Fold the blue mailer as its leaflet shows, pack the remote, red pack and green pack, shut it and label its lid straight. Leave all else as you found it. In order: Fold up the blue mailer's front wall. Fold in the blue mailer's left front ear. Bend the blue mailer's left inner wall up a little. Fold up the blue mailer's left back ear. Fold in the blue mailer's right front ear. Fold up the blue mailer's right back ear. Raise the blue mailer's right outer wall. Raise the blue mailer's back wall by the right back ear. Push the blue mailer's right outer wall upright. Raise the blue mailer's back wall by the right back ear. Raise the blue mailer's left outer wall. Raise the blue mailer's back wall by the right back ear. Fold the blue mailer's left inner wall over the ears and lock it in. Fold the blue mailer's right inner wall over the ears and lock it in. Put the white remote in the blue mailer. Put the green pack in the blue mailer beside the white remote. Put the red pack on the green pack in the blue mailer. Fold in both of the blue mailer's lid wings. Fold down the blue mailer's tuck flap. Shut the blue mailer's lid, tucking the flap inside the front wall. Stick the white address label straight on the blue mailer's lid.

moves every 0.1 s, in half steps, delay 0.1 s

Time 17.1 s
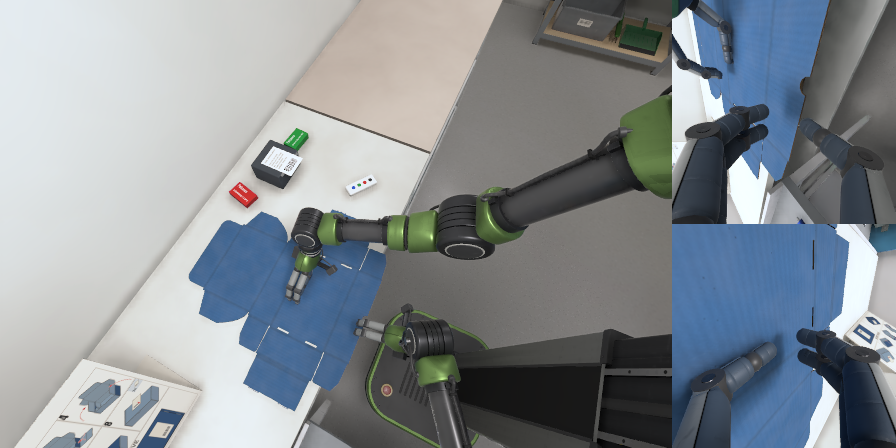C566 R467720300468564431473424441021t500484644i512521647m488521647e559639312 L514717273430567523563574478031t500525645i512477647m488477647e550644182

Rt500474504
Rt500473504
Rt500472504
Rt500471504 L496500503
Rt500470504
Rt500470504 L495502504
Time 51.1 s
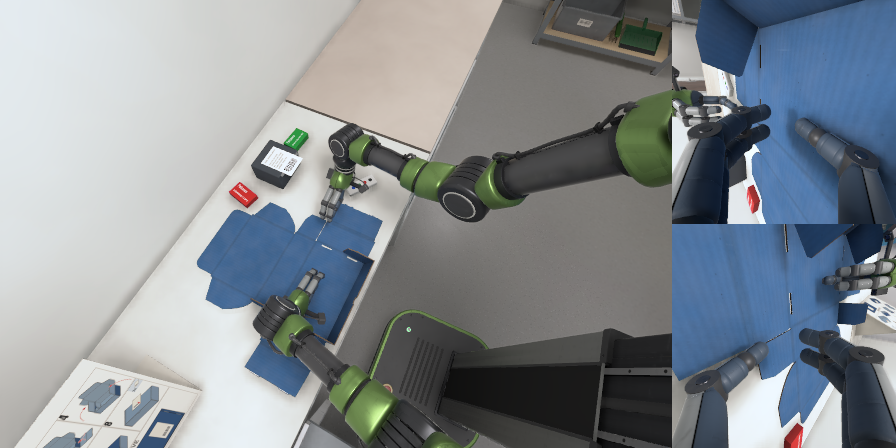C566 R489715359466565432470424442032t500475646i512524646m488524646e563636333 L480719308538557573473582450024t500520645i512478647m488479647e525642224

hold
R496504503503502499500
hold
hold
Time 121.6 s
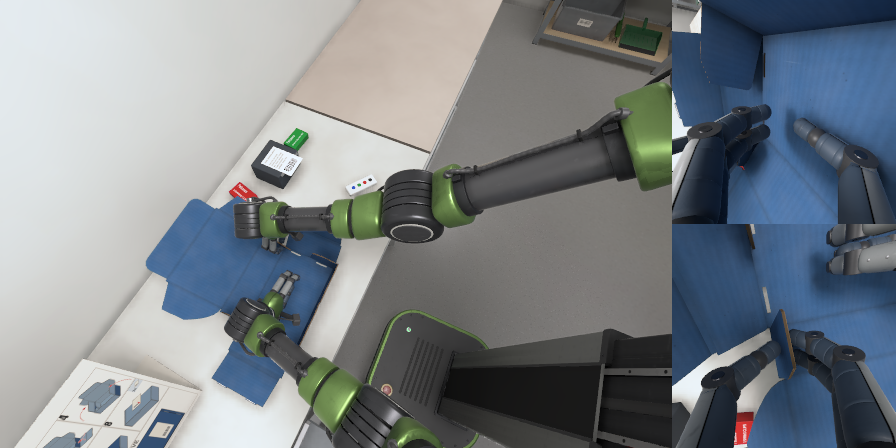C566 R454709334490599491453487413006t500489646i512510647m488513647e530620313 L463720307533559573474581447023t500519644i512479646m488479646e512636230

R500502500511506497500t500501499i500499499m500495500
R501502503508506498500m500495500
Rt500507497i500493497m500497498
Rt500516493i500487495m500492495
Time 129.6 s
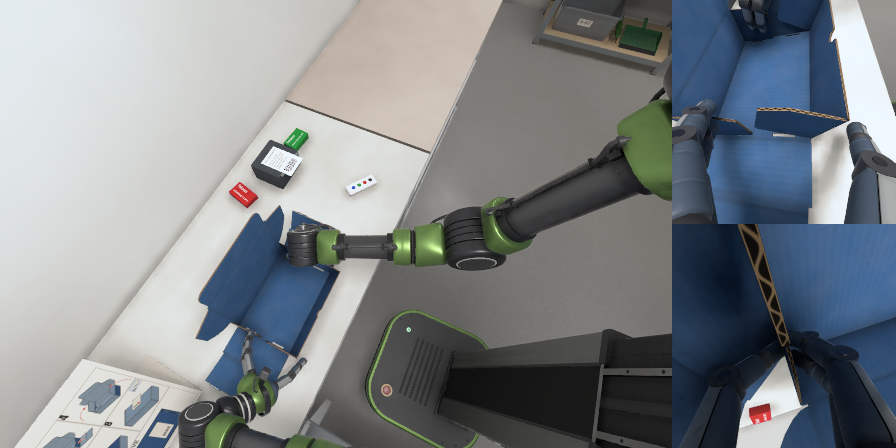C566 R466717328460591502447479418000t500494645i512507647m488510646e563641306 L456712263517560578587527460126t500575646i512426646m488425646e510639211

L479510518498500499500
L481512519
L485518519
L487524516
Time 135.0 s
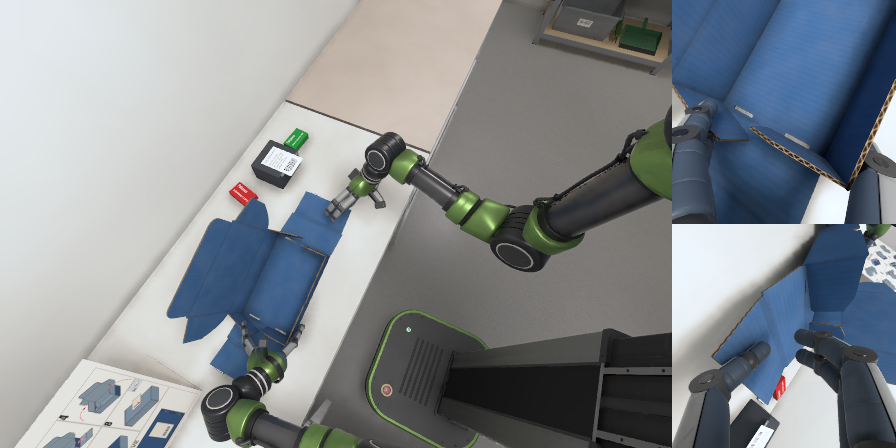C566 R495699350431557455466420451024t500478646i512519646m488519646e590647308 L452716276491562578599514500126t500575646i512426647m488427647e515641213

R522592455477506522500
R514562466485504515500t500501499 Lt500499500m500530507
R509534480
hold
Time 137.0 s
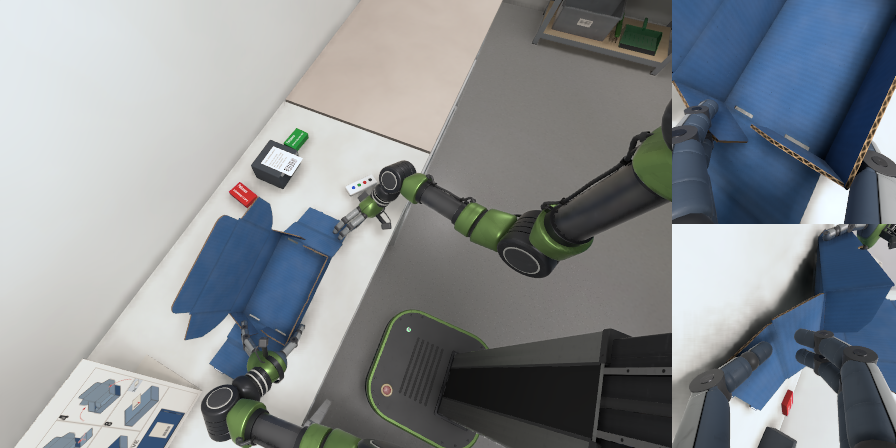C566 R499714343425543450475411462023t500479646i512519646m488519646e594647306 L453716276491562578599514499126t500575646i512427647m488426646e515641213

L501482482502520508500
L502480483504518509500
R501498498 L503480481504514509500
R503494499 L503478481503512511500m500528506
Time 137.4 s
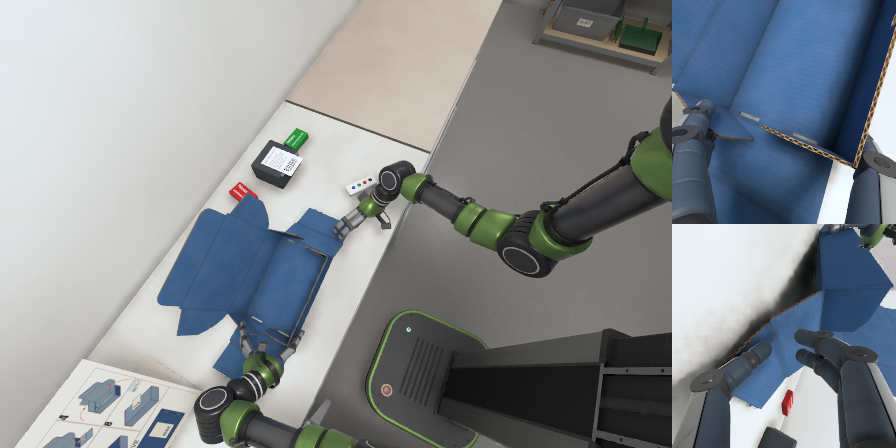C566 R499714343425543450475411462023t500479646i512519646m488519646e594647306 L452714274496562578598519490126t500576645i512424646m488428647e514640213

R504484500 L503476479504512514500i500483490
R504476500t500500499 L503472477506512515500m500526506
R506470501 L504472475506510515500t500497501i500484490
R506460501 L505466473506510519500m500525506
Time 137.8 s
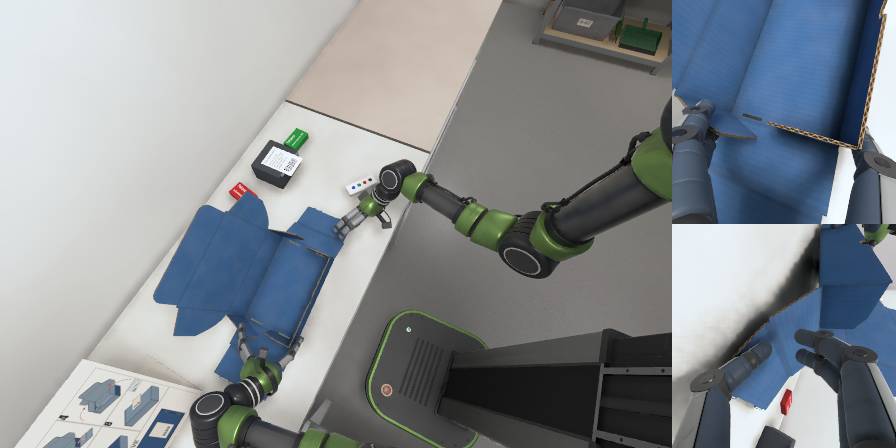C566 R499712343425543450475411462023t500479646i512519646m488519646e594647305 L452710271497561579595526483126t500577645i512424646m488429647e516641211

R506442501 L506458472507508524500m500524506
R504428500 L506450467509508530500t500496502i500485492m500521506
R505420498 L506444467511508533500m500520505
R503416499 L506450472509506530500i500490495m500515504
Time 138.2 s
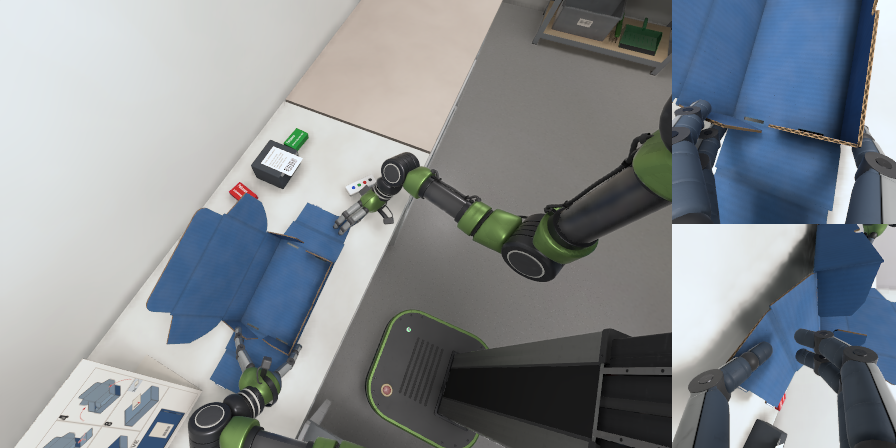C566 R500704343425543450474411462023t500479645i512519646m488519646e596647303 L453705266494559581590538480126t500576645i512420643m488434650e523643209

R503414499 Lt500499500i500509505m500488496
R503428499 Lt500502499i500515508m500479494
R503454499 Li500514507m500480494
R503478499
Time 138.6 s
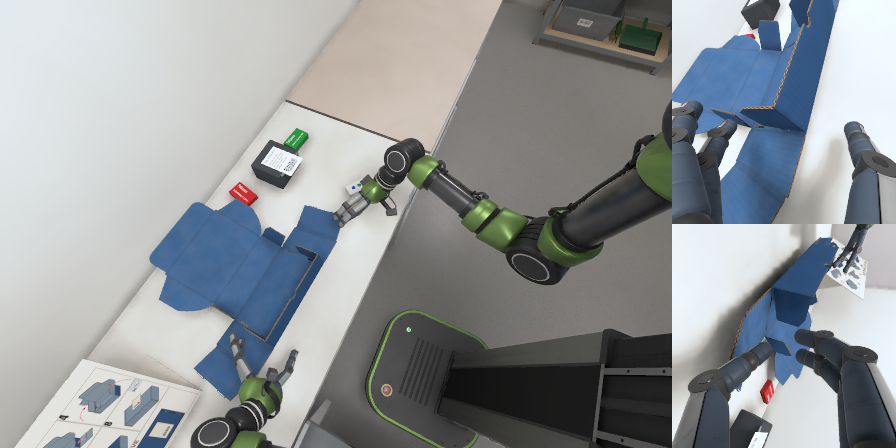C566 R500691343425543450474411462023t500479645i512519646m488519646e597647302 L453698263489555583584549479126t500573646i512418643m488438650e529645207

hold
hold
hold
hold
hold
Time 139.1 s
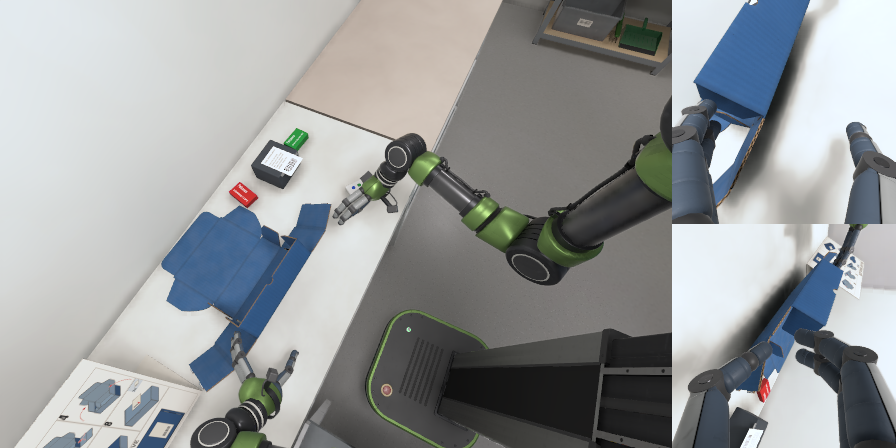C566 R500689343425543450475411462023t500479645i512519646m488519646e597647302 L453698263489554583584550479126t500575645i512426646m488427647e529645207

L501498498
R502498501
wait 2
L489488499498500508500t500492500i500509500m500508499
L479476500495498513500t500488500i500513500m500511499
L470468502492498519500t500489500i500512500m500511500
L467466502490498518500t500489500i500511500m500511500
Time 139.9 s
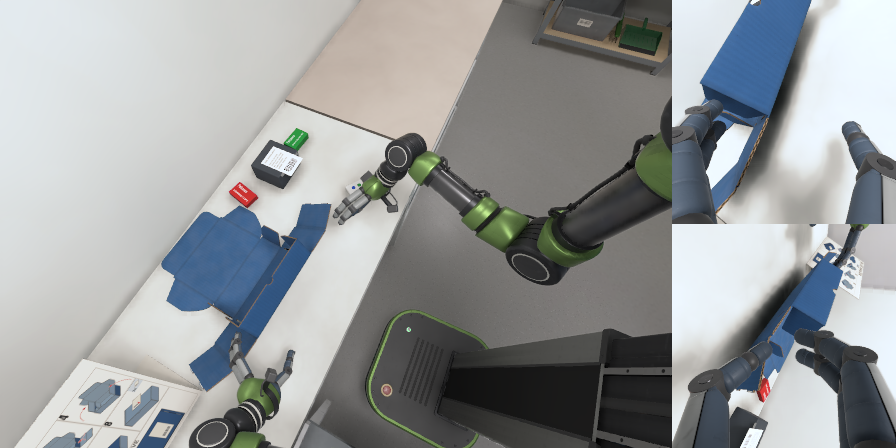C566 R500689343425543450475411462023t500479645i512519646m488519646e597647302 L452697263487555583583552479116t500568646i512434647m488434647e529645207

L464466503489500517500t500498500i500502500m500503500
L463466505489500517500t500490501i500508501m500508501
L463466505489500517500t500496500i500504500m500503500
L463466505489500517500
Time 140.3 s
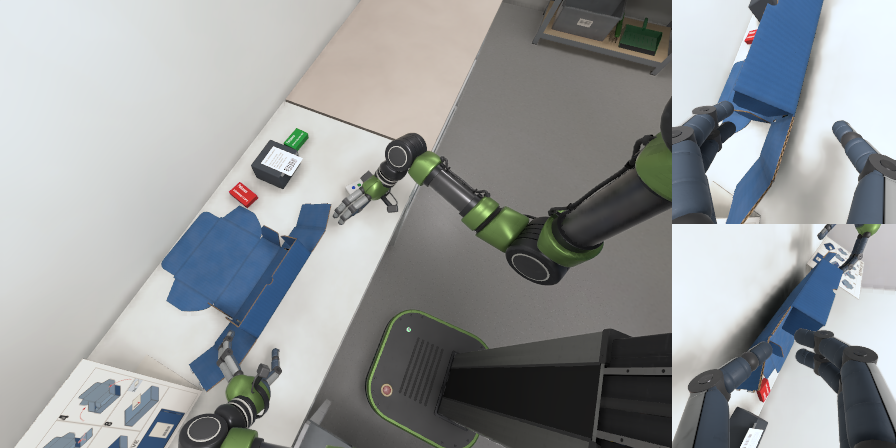C566 R500689343425543450475411462023t500479645i512519646m488519646e597647302 L445692263481558579577559475095t500556646i512444647m488444647e527644208

L464466503489502517500t500496500i500504500m500504500
L464466503490502515500t500486500i500510500m500511500
L463466505490502515500t500498500i500502500m500502500
L461468504491500513500t500505499i500496499m500496499
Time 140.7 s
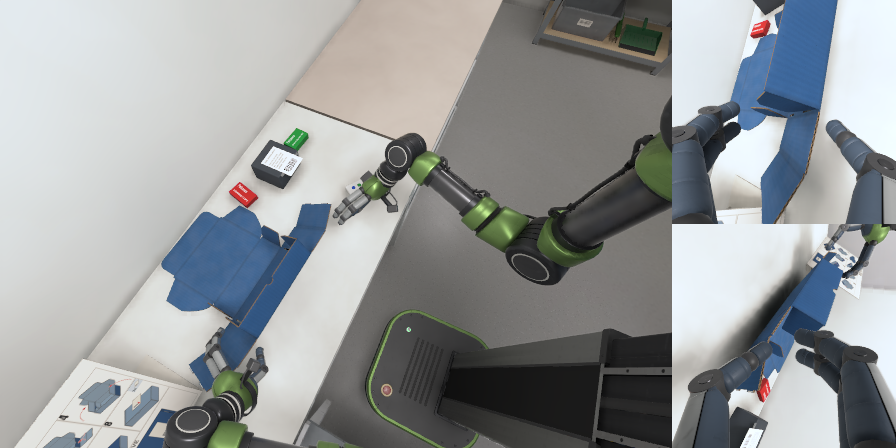C566 R500689343425543450475411462023t500479645i512519646m488519646e597647302 L440687264477561576572563472083t500550646i512450647m488449647e525644209

L463476505492500511500
L462488507491502509500i500496500
L459512512492502507500
L459536517491502504500
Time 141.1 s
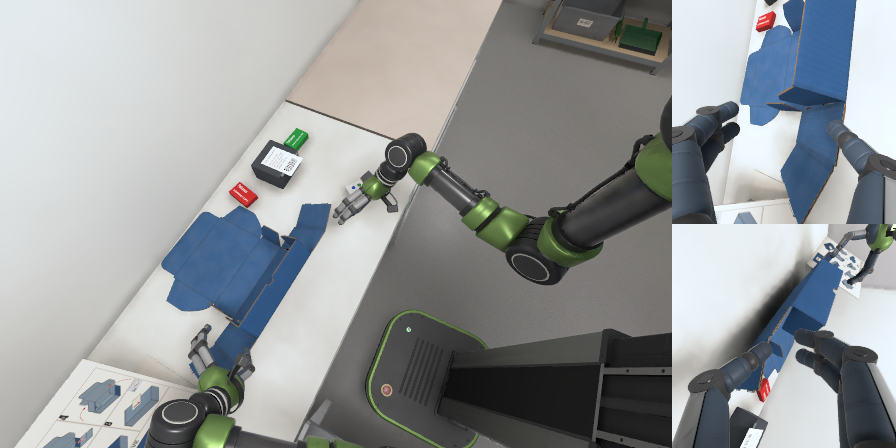C566 R500689343425543450475411462023t500479645i512519646m488519646e597647302 L434683265473563573568566468091t500554645i512447646m488446646e521643210

L473550513
L488554505494500499500
L510554494496500498500
L524552486497502496500
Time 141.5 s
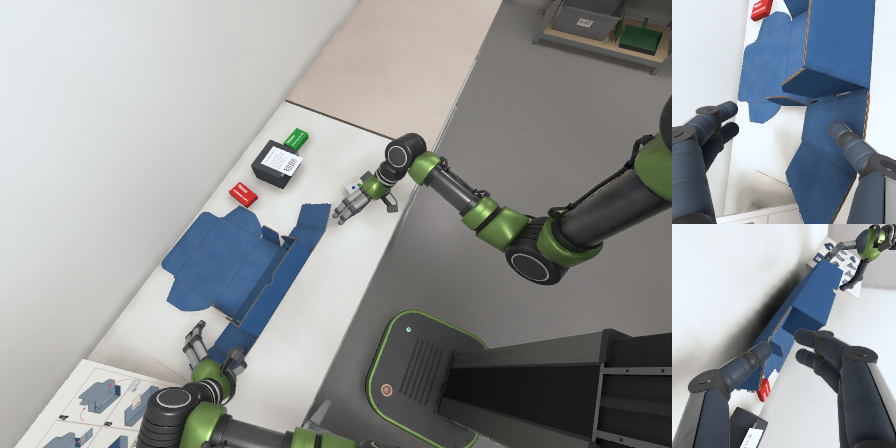C566 R500689343425543450475411462023t500479645i512519646m488519646e597647302 L428690267473565571567566465092t500555645i512446647m488446646e516641212

L533554481
L531554480
L530554482501500498500
L526554485
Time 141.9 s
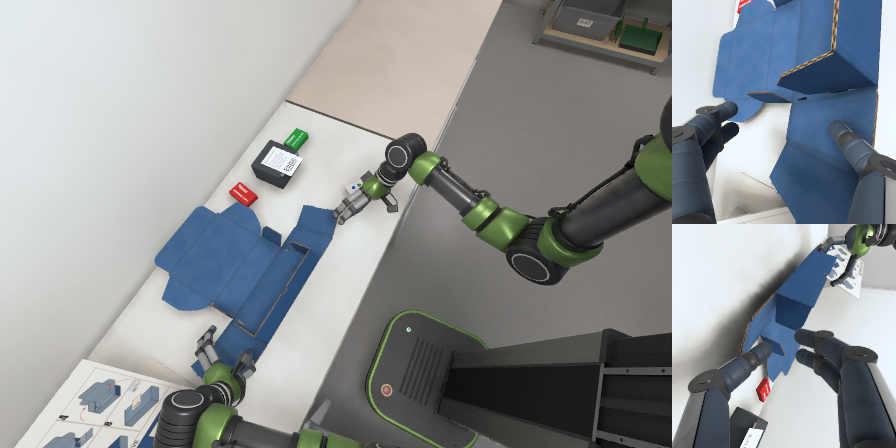C566 R500688343425543450475411462023t500479645i512519646m488519646e597647302 L432698265475567570568564464092t500555645i512446647m488446646e518642212

L523554487
L519550490
L514546492499500502500
L513544493
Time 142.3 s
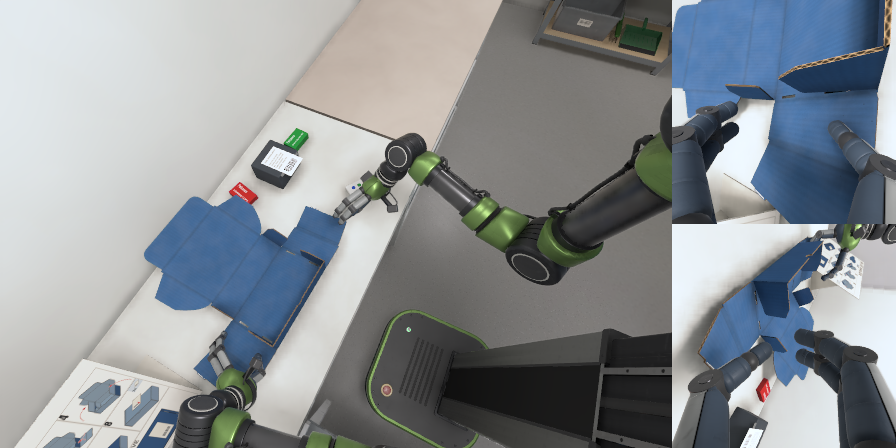C566 R500689343425543450475411462023t500479645i512519646m488519646e597647302 L436708262475566571568564464092t500555645i512446647m488446646e521643210

L509540496
L506534497
L504522497
hold
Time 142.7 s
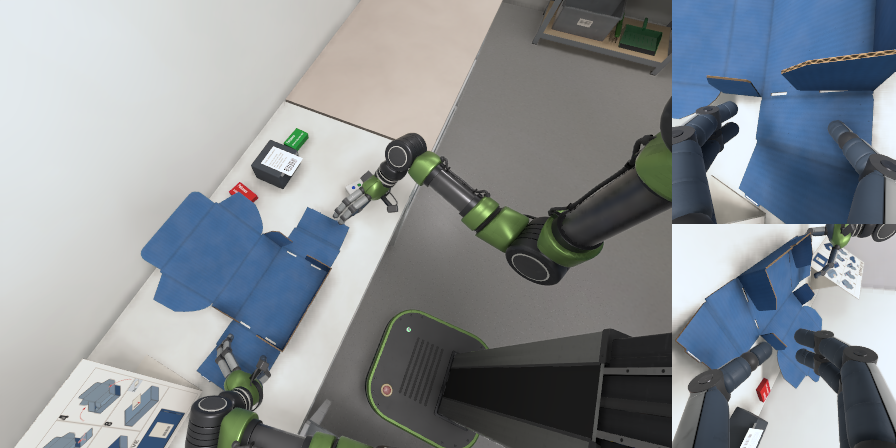C566 R500689343425543450475411462023t500479645i512519646m488519646e597647302 L437714262475566570568564464091t500554645i512446647m488446646e521643210

Lt500504500
Lt500507500
Lt500508500
Lt500509500
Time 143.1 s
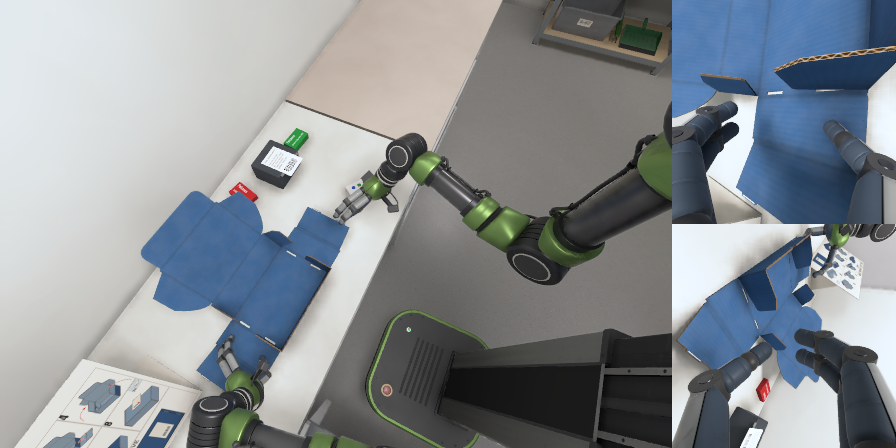C566 R500688343425543450475411462023t500479645i512519646m488519646e597647302 L437714261475567570568564464087t500550646i512446647m488446646e520642211

R498498495t500498500i500502500m500502500 Lt500510500
R479498480498496499500 Lt500511499
R456498460497490496500 Lt500512499
R427500438497484494500 Lt500513499
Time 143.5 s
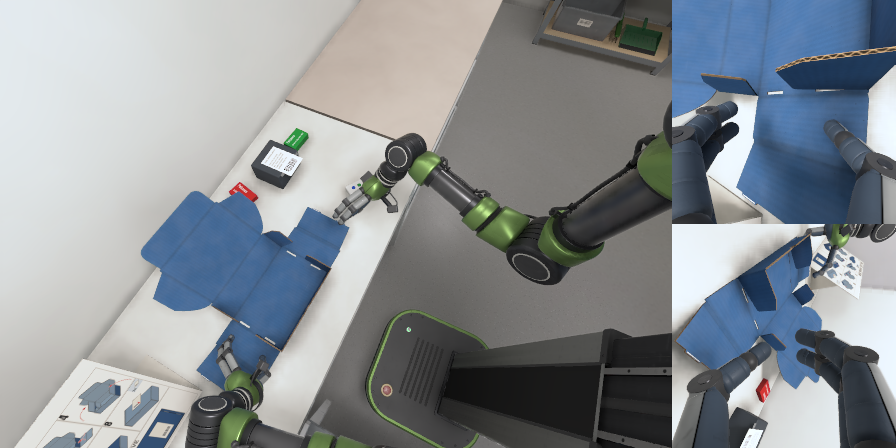C566 R500688343425543449475411463025t500478645i512520646m488520646e597647302 L437714262475567570568563463088t500551646i512446647m488446646e520642211

R407500420497480494500 Lt500513498
R396504407497478494500 Lt500514498
R391506402498476492500
R390514401498476492500 Lt500515498
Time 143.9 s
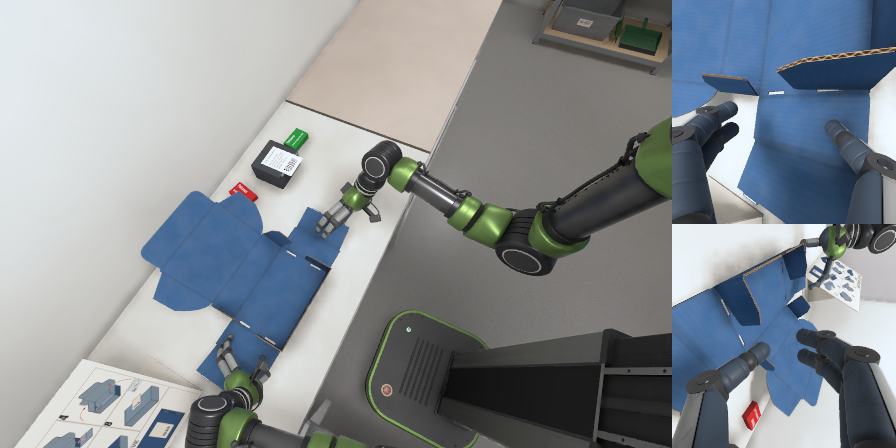C566 R487689332432544442475411462027t500477645i512521646m488521646e591647307 L437714262475567570568563463089t500552646i512446647m488446646e519642211

R390522401498476492500 Lt500515497
R391534402498478492500 Lt500516497
R396548407497480494500
R403564411497480494500 Lt500516497
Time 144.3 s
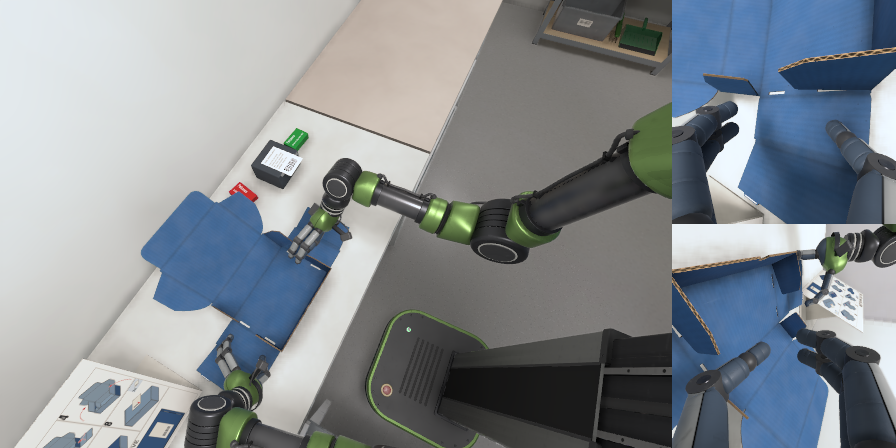C566 R470692316442546433477411460027t500477645i512521646m488521646e577645312 L437714262475567570568563464090t500553646i512446647m488446646e519642211

R412578416498482492500 Lt500516497
R424588422500484491500 Lt500517497
R438592430503488490500
R457588449506492489500 Lt500517496
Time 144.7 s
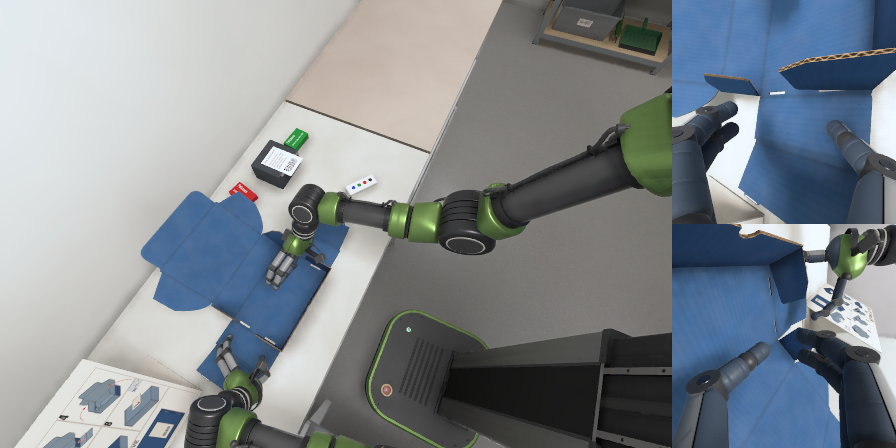C566 R455704303451547426477412459027t500477645i512521646m488521646e559639314 L437714262475567570568563464090t500553646i512446647m488446646e520642211

R475578466510496490500
R492566482514498492500 Lt500518496
R500554491515500492500 L508512498
R507536495 L513512498
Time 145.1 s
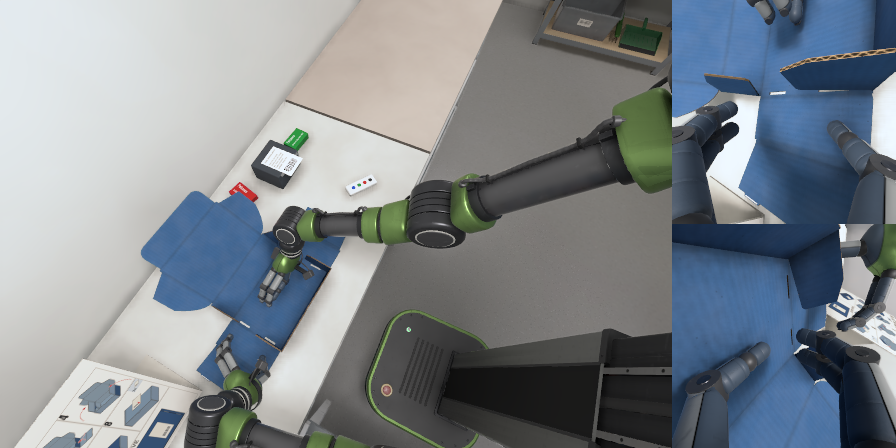C566 R449717296456552426474414455027t500477645i512521646m488521646e543630314 L436714262475567570568564464091t500554645i512446647m488446646e520642211

R516524495t500499501 L520512497501498503500t500518497
R528520495501498498500t500496501 L531512497
R540518494497496501500 L543512496500496500500
R553516495t500492502 L556514497500496500500
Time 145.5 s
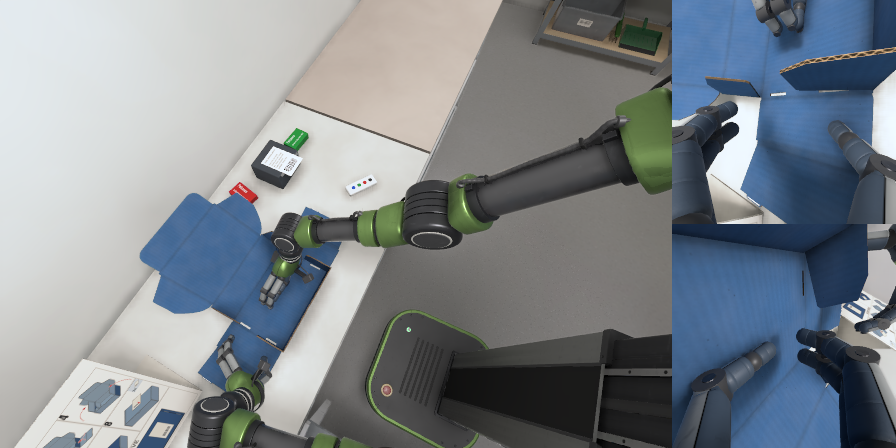C566 R450720296458558430472419449020t500484644i512521646m488521646e543630313 L438713261474566570568564465092t500555645i512446647m488446646e523643210

R565514494495496502500t500490502 L565514497500494500500t500518496
R572514493493494501500t500489502 L574514497
R575514493493494501500t500487502 L578514495502494501500
R575514493493494501500t500486502 L578514495502494501500
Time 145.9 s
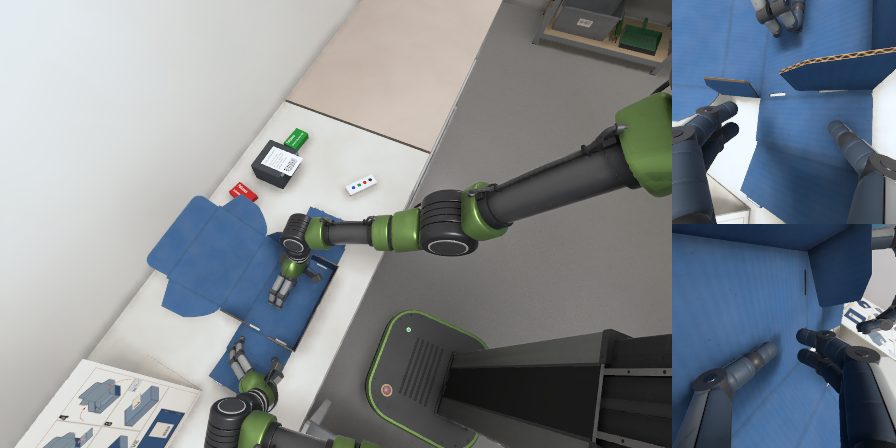C566 R458720295460559430474419447020t500484644i512521646m488521646e554637311 L447713261472567569569564466092t500555645i512446647m488446646e533646208

R572514493493494501500t500485502 L575514495502494501500t500518496
R566516495t500484503 L570514497501494503500
R562516495494496499500t500484503 L563514498t500519496
R552516496t500483503 L551514498502496501500
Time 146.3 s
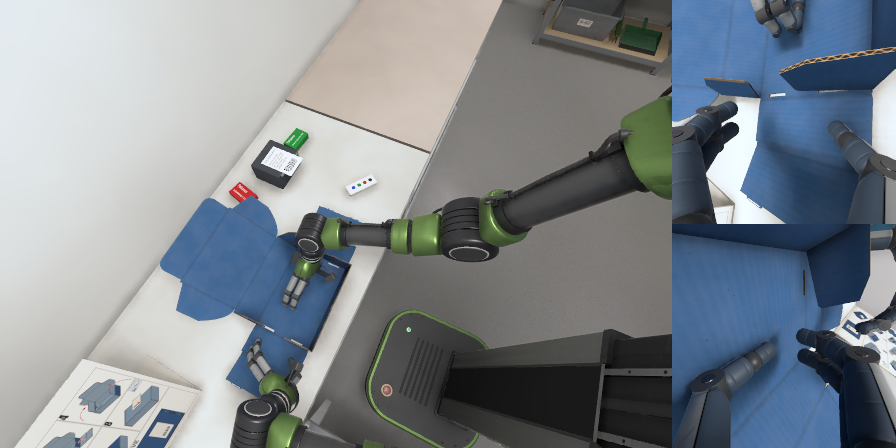C566 R466720295461558429476419447021t500483644i512521646m488521646e561640310 L456713260470567568570564468092t500555645i512446647m488446646e542647206

R540516497494498499500t500482503 L538514498
R527516496t500481503 L523514499500498500500
R515516497t500480503 L512514499
Rt500479503
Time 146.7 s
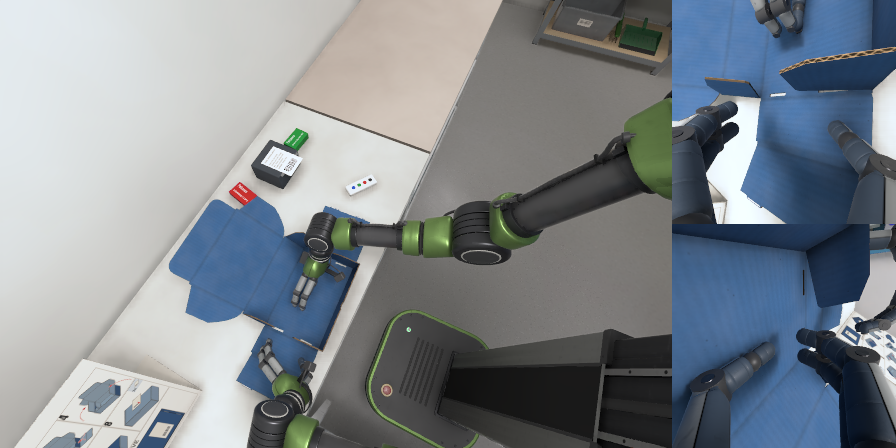C566 R471720295462558428477419447022t500482644i512521646m488521646e567642310 L462713260469567568570564470092t500555645i512446647m488446646e548647204

Rt500479503 L504514500t500520496
R510518499494500499500t500478503
Rt500477503
R510518499
Rt500476503
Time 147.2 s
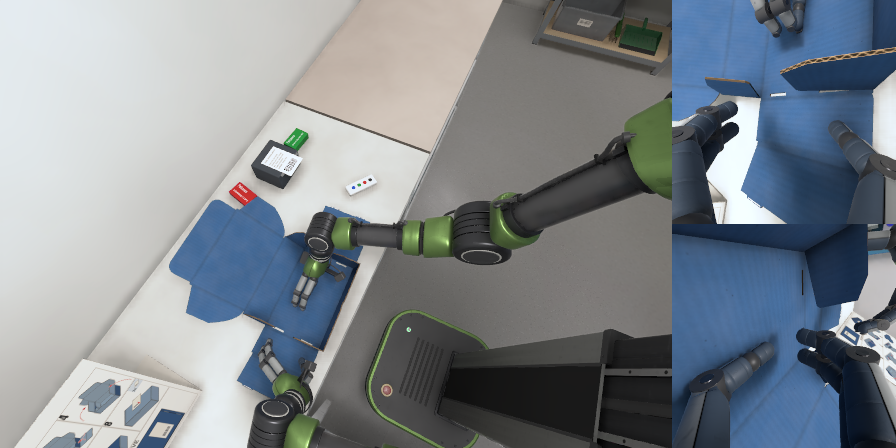C566 R471719295462558427477418447023t500481644i512521646m488521646e567642310 L462713260469567568571564470092t500555645i512446647m488446646e548647204

Rt500476503 L505512498
Rt500475503 L505502496
Rt500474503 L502488492501502503500
L496468478503508506500
Rt500473503 L485452465507516513500t500515496
L475448454509526521500t500506498
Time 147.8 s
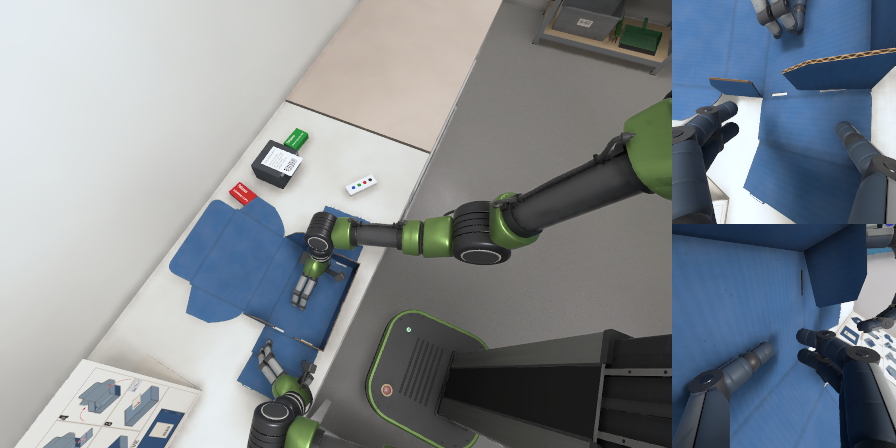C566 R471719295462558427477418447023t500481644i512521646m488521646e567642310 L462712258469566568570565469104t500567644i512446647m488446646e549647204

Rt500472503 L469450449509534525500t500489503
L467460448510540528500t500484504
Rt500471503 L467468448508542527500t500485503
L469476449508542527500
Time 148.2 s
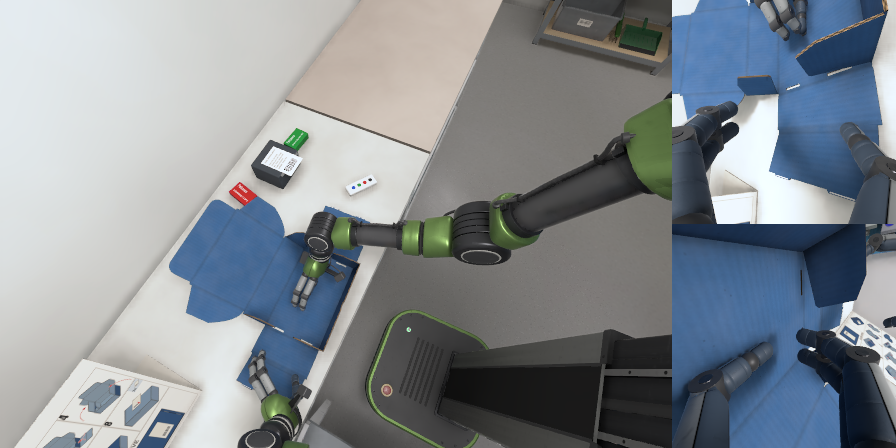C566 R471719295462557427477418447024t500480644i512521646m488521646e567642310 L458704251473559576556574462101t500564645i512446647m488446646e548647204

Rt500470503 L472482451506542526500
L473486453506544526500
L476492455505544525500
Rt500469503 L479496459503544524500
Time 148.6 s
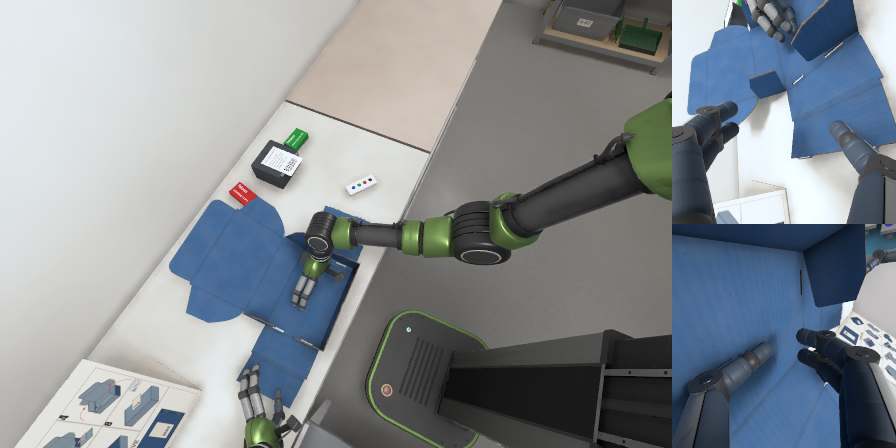C566 R471719295462557427477418448024t500480645i512521646m488521646e567642310 L454700243484552584535582455093t500556646i512446647m488446646e542647204

L483502464500542521500
Rt500468503 L486508472498540520500
L489512478499538518500
L492518485500536516500
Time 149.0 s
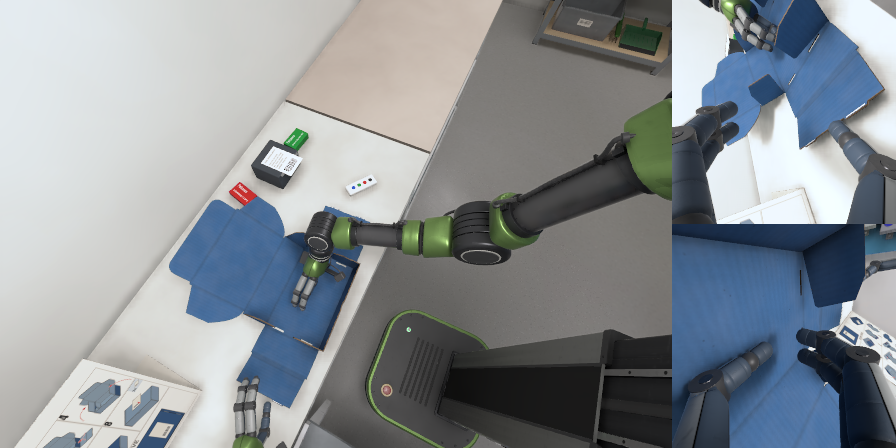C566 R471719295462557427477418448024t500480645i512521646m488521646e567642310 L451700237498550587513586451093t500556646i512446647m488446646e535646204

L494524490501536514500
L497532496501536514500
Rt500468503 L501538503501538514500
L503546515502538513500
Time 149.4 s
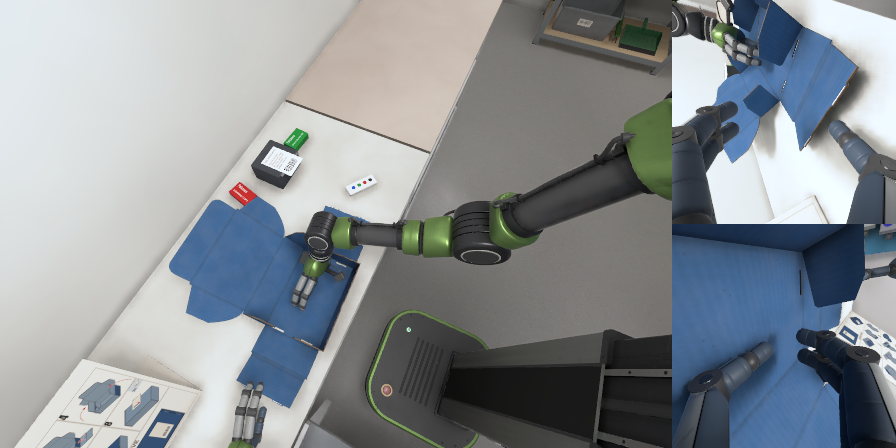C566 R471719295462557427477418448025t500479645i512521646m488521646e567642310 L450703235511550586496587451093t500556646i512446647m488446646e529645203

L504546522502536513500
Rt500467503 L505536521502526508500
hold
hold
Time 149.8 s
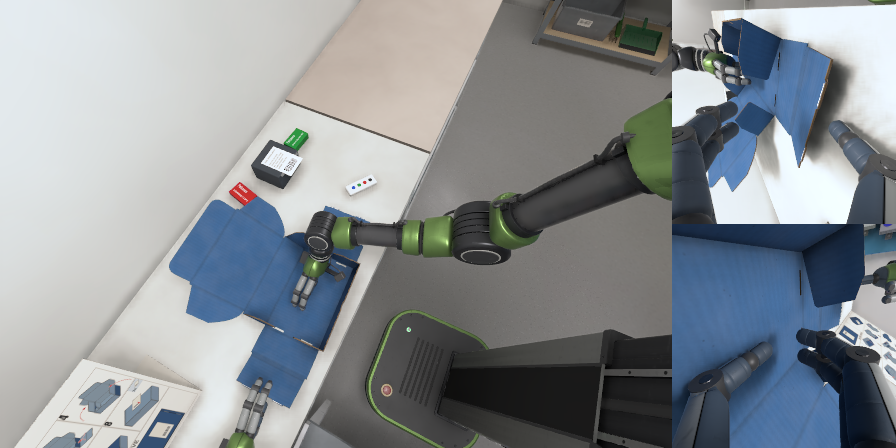C566 R471719295462557427477418448025t500479645i512521646m488521646e567642310 L451710237524549584481587454093t500556646i512446647m488446646e524644203

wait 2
Rt500467502
Rt500466502
L499500502
L498500504
L495502504
hold
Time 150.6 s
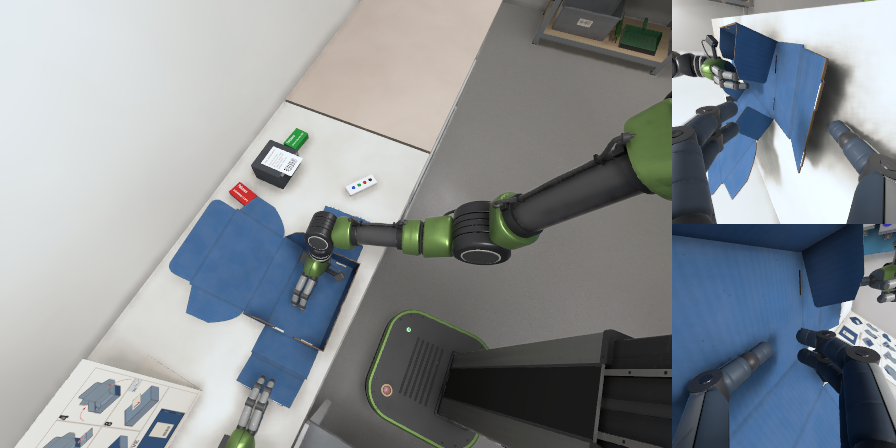C566 R471719295462557427477418448025t500479645i512521646m488521646e567642310 L452711238526549583479587455093t500556646i512446647m488446646e523643203

hold
hold
hold
L516500518
L530502532
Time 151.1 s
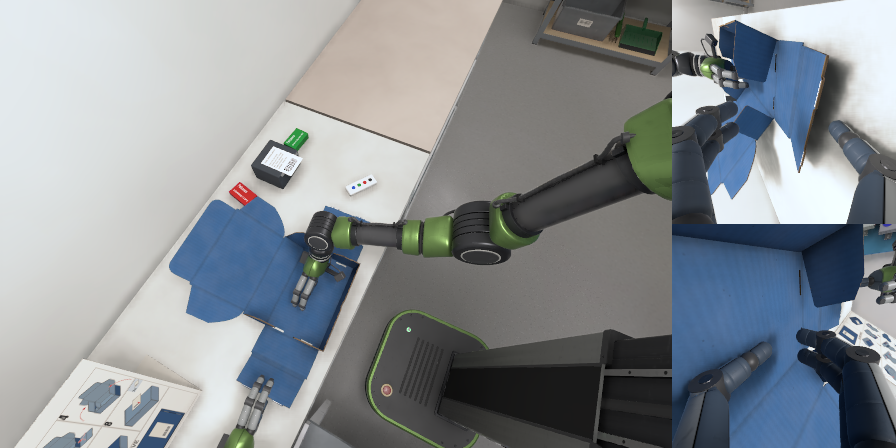C566 R471719295462557427477418448025t500479645i512521646m488521646e567642310 L451711238526549583479587455093t500556646i512446647m488446646e523643203

L539502546499500497500
L533502552
L506500556
L482502558499498502500
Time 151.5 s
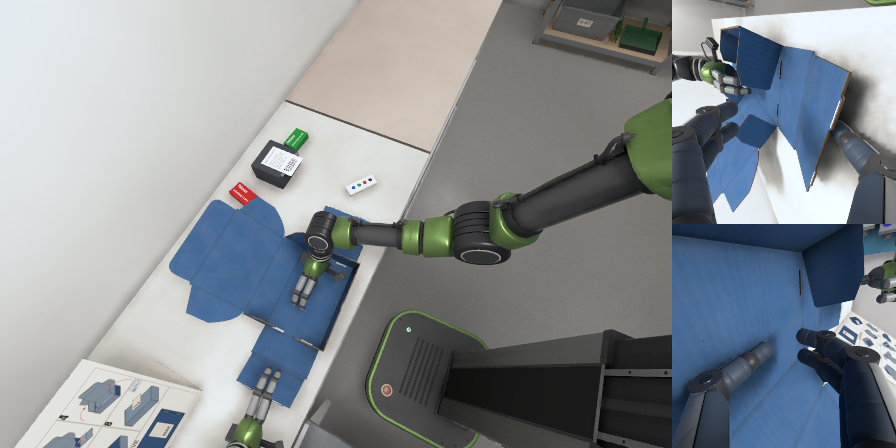C566 R471719295462557427477418448025t500479645i512521646m488521646e567642310 L456711243526549583480587455093t500556646i512446647m488446646e527645205

L461500559500498504500
L461502554
L491500538
L526500519498500499500
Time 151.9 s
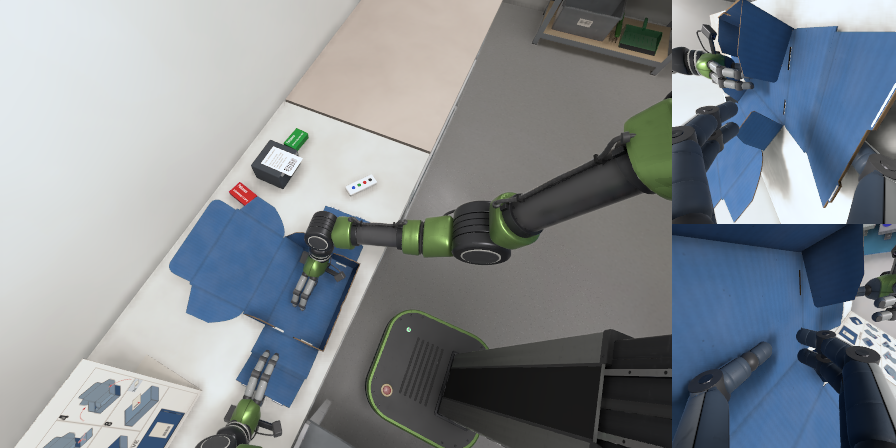C566 R471719295462557427477418448025t500479645i512521646m488521646e567642310 L452712252525550583479586454093t500556646i512446647m488446646e524644207

L557500504499500497500
L573498496501498498500
L577494492506492501500t500499500
L575488493512486504500
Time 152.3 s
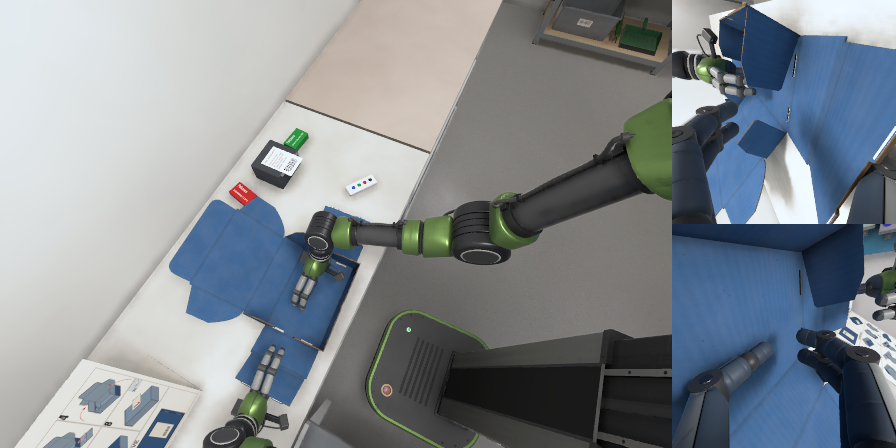C566 R471719295462557427477418448025t500479645i512521646m488521646e567642310 L458711254525550583480586454093t500556646i512446647m488446646e530645207

L566474495518478505500
L556460501523470503500
L542450511526466503500t500498500
L530450521528464504500
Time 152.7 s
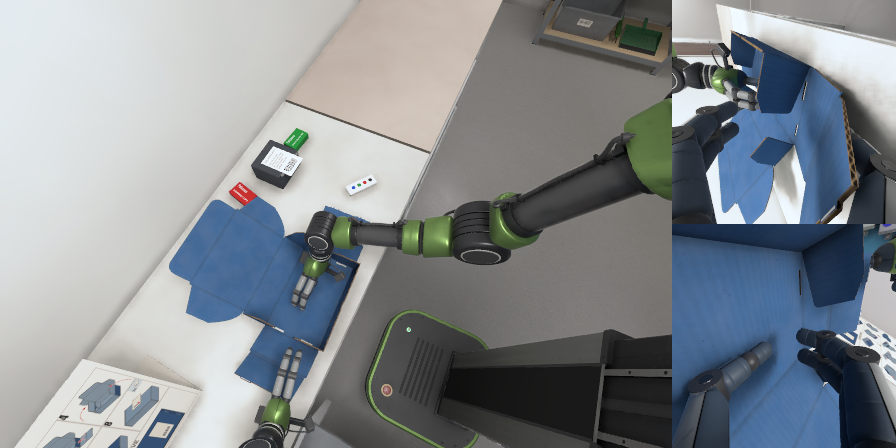C566 R471719295462557427477418448025t500479645i512521646m488521646e567642310 L469708253515544588482589459094t500557645i512446647m488446646e546647205

L526454532530464503500t500497500
L525460541531464501500
L526468548532468499500t500496501
L527478551529472497500
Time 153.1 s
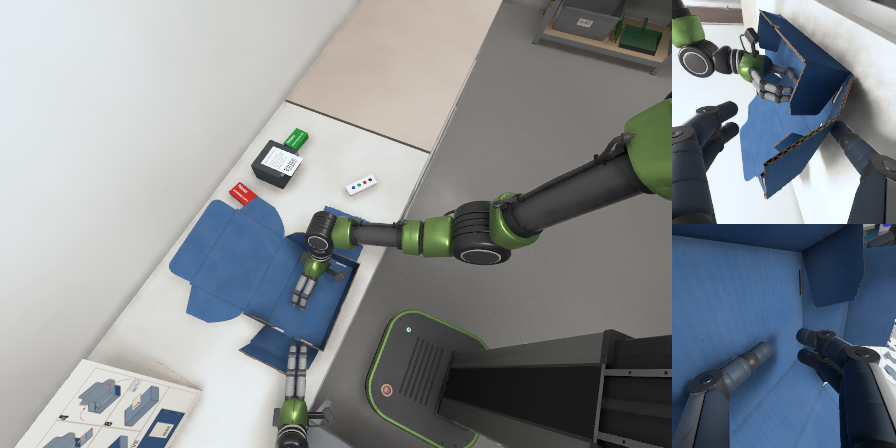C566 R471719295462557427477418448025t500479645i512521646m488521646e567642310 L473700257497530595487594470093t500556645i512446647m488446646e560646204

L519488540
Lt500498500
L503498511504496500500
L500500504503498499500
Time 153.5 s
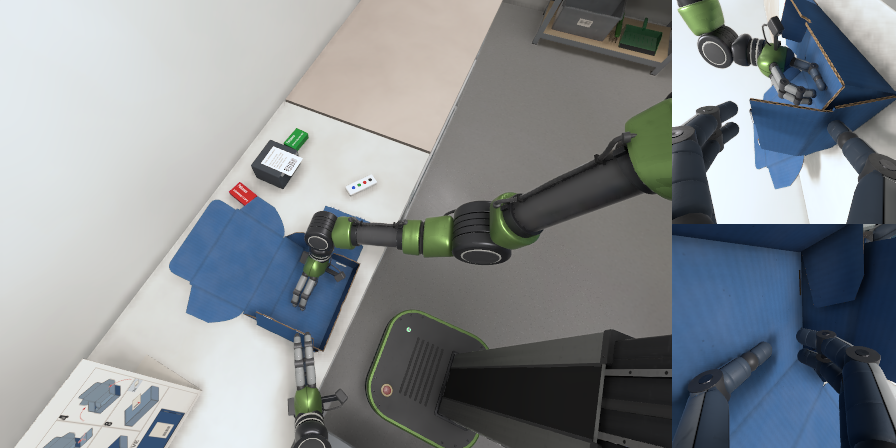C566 R471719295462557427477418448025t500479645i512521646m488521646e567642310 L476697263485519597491598480092t500555646i512446647m488446646e567645202

hold
hold
L491510488492504502500t500494500i500504500m500505500
L483518473482510504500t500487500i500512500m500513500
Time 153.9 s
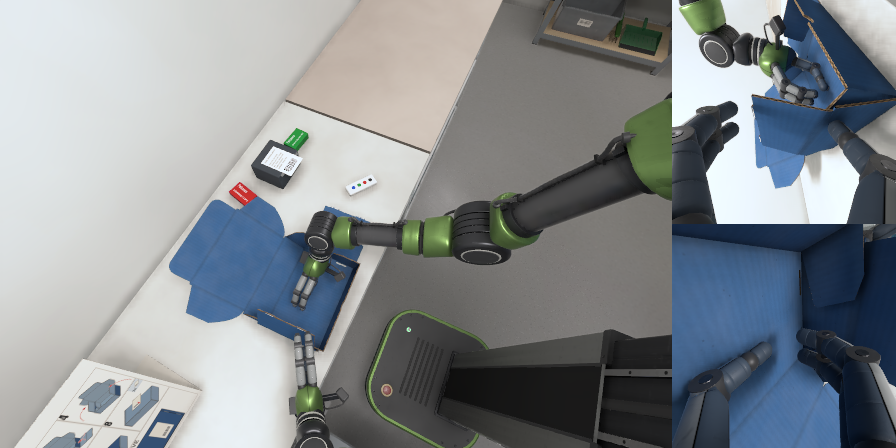C566 R471719295462557427477418448025t500479645i512521646m488521646e567642310 L476697264485518597491598481092t500555645i512446647m488446646e568645202

L475524457474516506500t500487500m500513500
L473528449469520506500t500488500i500512500m500513500
L470528443468520505500t500497500i500502500m500501500
L468526442467520502500t500493499i500507499m500507500
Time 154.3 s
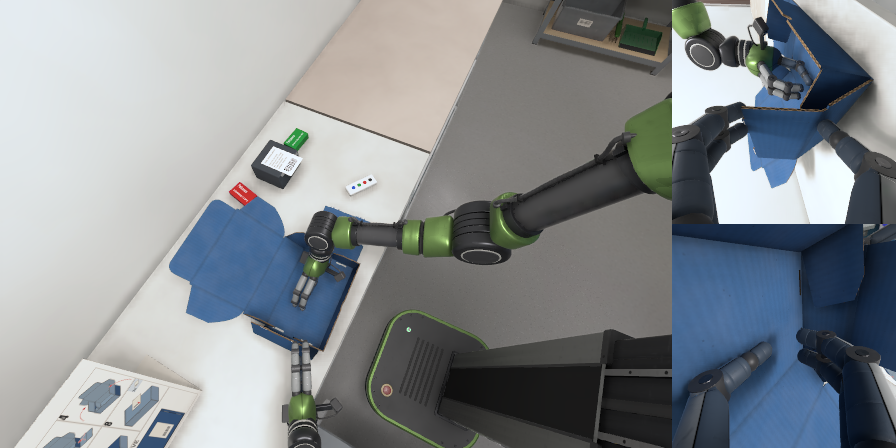C566 R471719295462557427477418448025t500479645i512521646m488521646e567642310 L473700258490528595487595471070t500543645i512455647m488456646e564645203

L461504449470518504500t500485498i500514499m500514500
L454474459475518505500t500479496i500518498m500519499
L444434469480516507500
R510520499 L437402482483516507500t500481495i500518496m500519496
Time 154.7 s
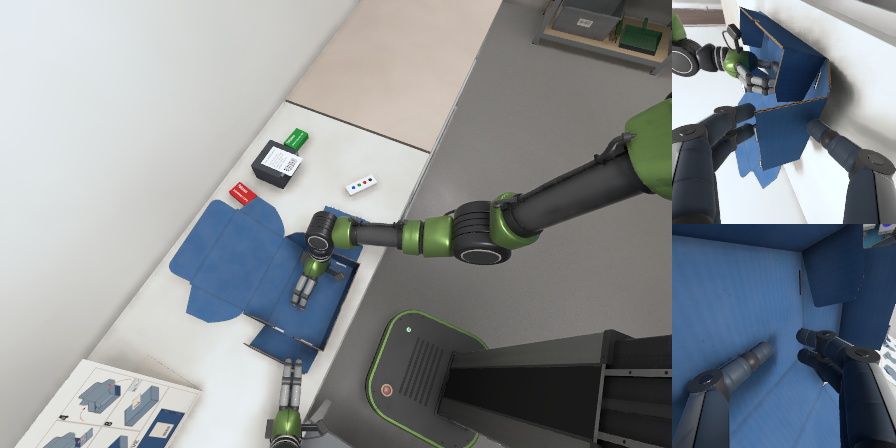C566 R471719295462557427477418448025t500479645i512521646m488521646e567642310 L468702249499543590481589458045t500529644i512467646m488467646e556646204

L450414491488512505500t500484495i500516496m500517496
Lt500487497i500514497m500514497
Lt500491498i500510498m500511498
Lt500496501i500506500m500506500
